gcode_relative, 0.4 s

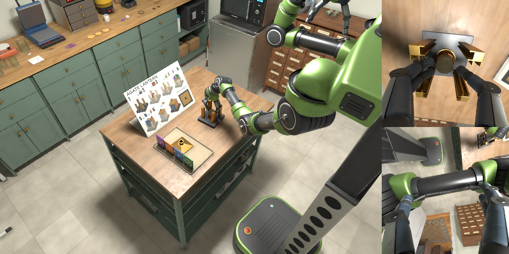R 275 -203 1552, 0 0 -100, 100 0 0, 126, tips 0 -75 146, 12 74 147, -12 74 147. L 676 0 949, -3 0 -100, 98 22 -3, 43, tips 0 31 146, 12 -30 147, -12 -29 147. Base. Camera -106 806 2025, 52 -42 -74, -66 -75 -3

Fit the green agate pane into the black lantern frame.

T2 G91 G1 X-6.2 Y11.3 Z72.9 A-0.1 B-1.3 C1.5 S30.5
T2 M100 (thumb) 0.0 -8.3 -0.4
T2 M100 (index) 0.0 8.4 -0.4
T2 M100 (middle) 0.0 7.6 -0.4
